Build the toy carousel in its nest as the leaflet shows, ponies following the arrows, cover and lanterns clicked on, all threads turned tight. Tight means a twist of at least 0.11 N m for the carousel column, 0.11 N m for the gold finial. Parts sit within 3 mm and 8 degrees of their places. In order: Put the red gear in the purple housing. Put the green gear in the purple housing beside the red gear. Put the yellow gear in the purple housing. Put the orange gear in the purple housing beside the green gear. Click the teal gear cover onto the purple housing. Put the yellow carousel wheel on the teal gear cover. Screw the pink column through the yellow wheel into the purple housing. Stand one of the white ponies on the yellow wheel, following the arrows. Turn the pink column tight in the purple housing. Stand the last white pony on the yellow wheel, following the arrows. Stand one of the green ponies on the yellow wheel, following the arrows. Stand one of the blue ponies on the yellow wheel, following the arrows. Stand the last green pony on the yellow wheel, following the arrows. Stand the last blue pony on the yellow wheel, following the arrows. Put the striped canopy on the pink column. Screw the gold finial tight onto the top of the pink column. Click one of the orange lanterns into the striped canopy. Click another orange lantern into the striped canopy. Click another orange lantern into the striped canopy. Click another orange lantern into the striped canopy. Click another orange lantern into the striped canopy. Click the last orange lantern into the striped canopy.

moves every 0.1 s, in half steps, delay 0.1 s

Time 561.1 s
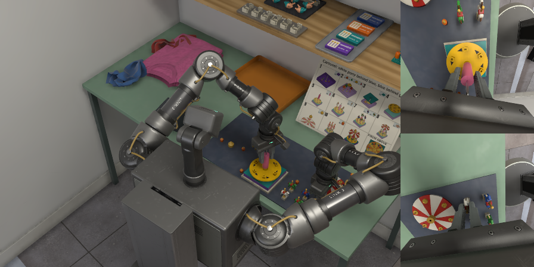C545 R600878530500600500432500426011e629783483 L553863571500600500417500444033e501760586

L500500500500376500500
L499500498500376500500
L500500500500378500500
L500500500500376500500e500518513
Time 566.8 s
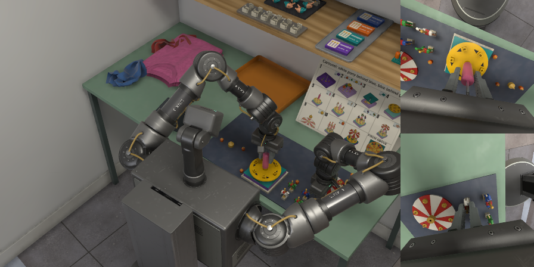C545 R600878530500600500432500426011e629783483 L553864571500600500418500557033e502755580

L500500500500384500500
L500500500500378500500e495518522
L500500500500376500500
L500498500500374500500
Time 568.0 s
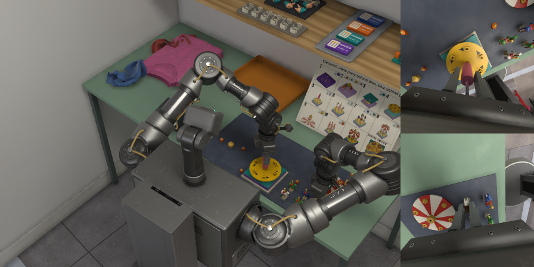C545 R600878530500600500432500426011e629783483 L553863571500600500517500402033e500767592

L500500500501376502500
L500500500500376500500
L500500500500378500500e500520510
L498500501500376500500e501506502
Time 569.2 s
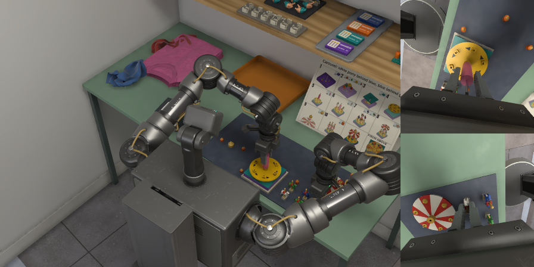C545 R600878530500600500432500426011e629783483 L553864571500600500547500588033e501773595

hold
L500500500500508500500
L500500500500546500500
L500500500500590500500e500480490
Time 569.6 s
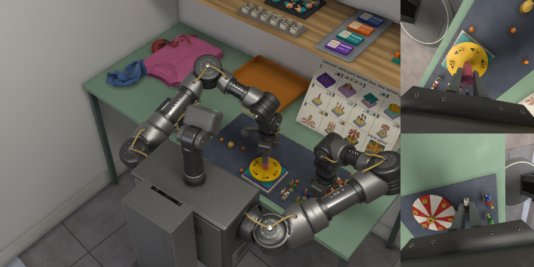C545 R600878530500600500432500426011e629783483 L553863571500600500534500594024e501773595

L500500500500618500500
L500500500500622500500
L500500500500624500500e500474484
L500500500500624500500
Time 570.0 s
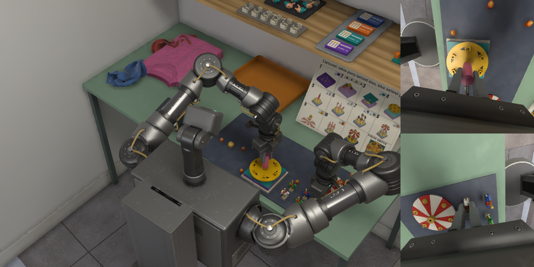C545 R599878530500600500432500426011e629783483 L553864571500600500585500552024e500770593

L500500500500624500500
L500500500500626500500
L501500502500624500500e504474479
L501500502500622500500
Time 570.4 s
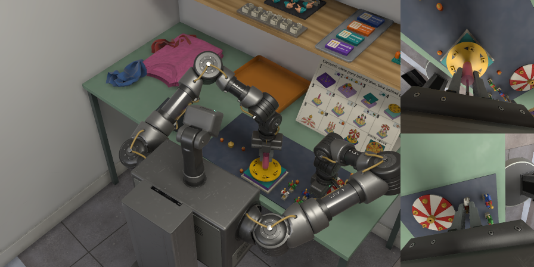C545 R599878530500600500432500426011e629783483 L553864571500600500596500471024e501765591

L501500502500624500500
L500500500500626500500
L500500500500626500500e505474473
L502500499500624500500
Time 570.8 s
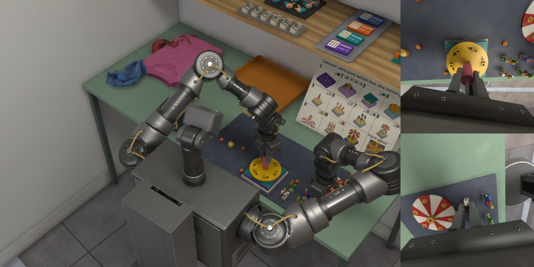C545 R599878530500600500432500426011e629783483 L553864571500600500543500410024e501760587

L502500499500624500500e504484482
L502500499500624500500e501494492
L500500500500624500500e498504504
L500500500499624498500
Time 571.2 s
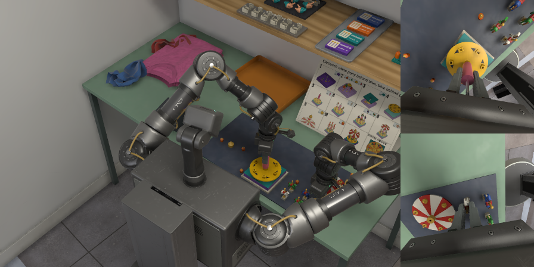C545 R599878530500600500432500426011e629783483 L553864571499600500462500407024e502757583

L502500499499624498500e499504506
L502500499500624500500
L502500499500624500500e500504503
L502500499499624498500
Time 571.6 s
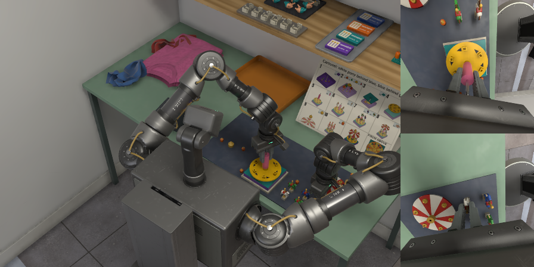C545 R599878530500600500432500426011e629783483 L553864571499600500406500465024e502757583

L502500499499622498500
L500500497499616498500
L500500497500578500500
L499500498500536500500
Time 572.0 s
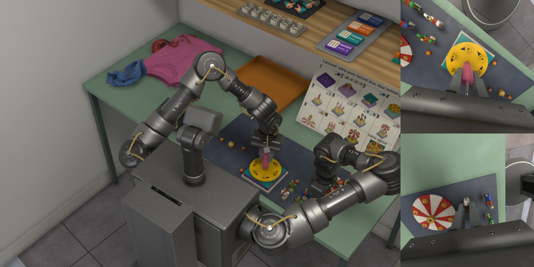C545 R599878530500600500432500426011e629783483 L553864571500600500410500544024e502755581

hold
hold
hold
L499500498500498500510
L500500500500498500508
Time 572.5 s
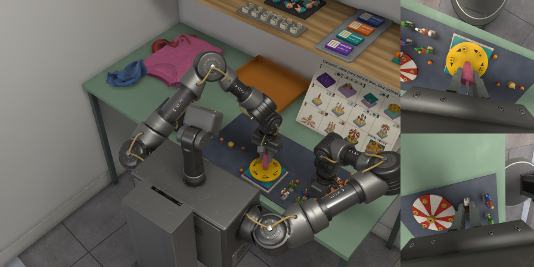C545 R600878530500600500432500426011e629783483 L553864571500600500419500558024e502755580

hold
L500500500
L500500500500476500500
L500500500500432500500
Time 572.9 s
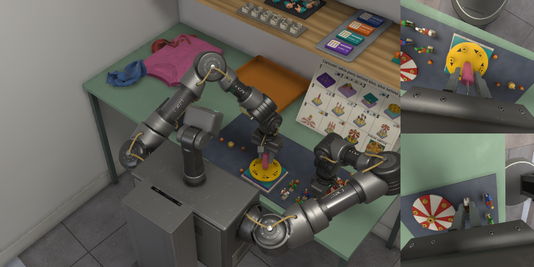C545 R600878530500600500432500426011e629783483 L553864571500600500418500558032e502755580

L500500500499394498500
L500500500499376498500
L500500500500376500500
L500500500500376500500
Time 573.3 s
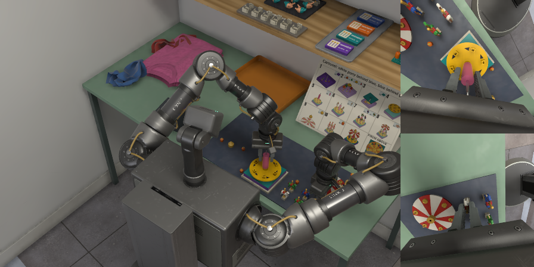C545 R600878530500600500432500426011e629783483 L553864571500600500401500513032e501758584

L499500498500376500500
L500500500500376500500e499520518
L500500500500376500500
L500500500500376500500
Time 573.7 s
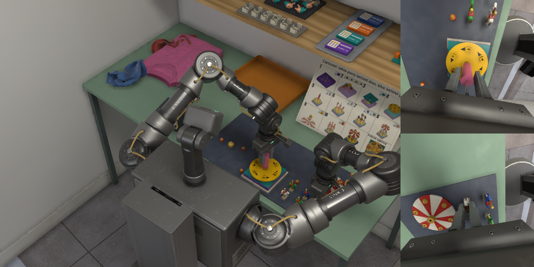C545 R600878530500600500432500426011e629783483 L553864571500600500424500435032e501763589

L499500498500376500500
L500500500500376500500
L500500500500376500500e500522513
L500500500500376500500
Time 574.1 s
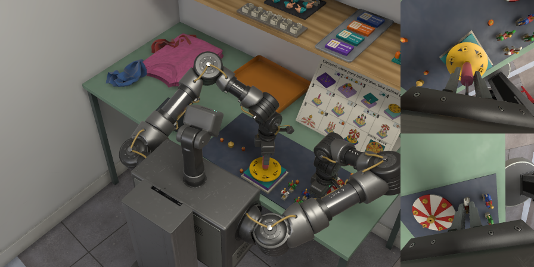C545 R600878530500600500432500426011e629783483 L553864571500600500507500400032e500768592

L500500500500376500500
L500500500500376500500
L500500500500378500500
L500500500500376500500e503502498
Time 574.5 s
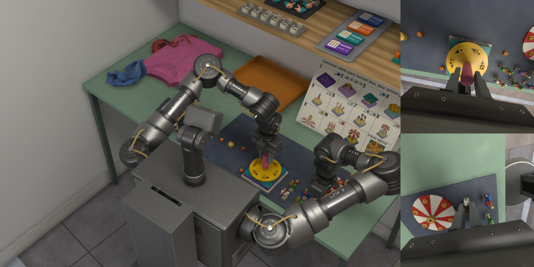C545 R600878530500600500432500426011e629783483 L553864571500600500579500438032e500772595

L500500500500376500500
L500498500500376500500e502500499
L500500500498376501500e502500499
L498500501498376501500
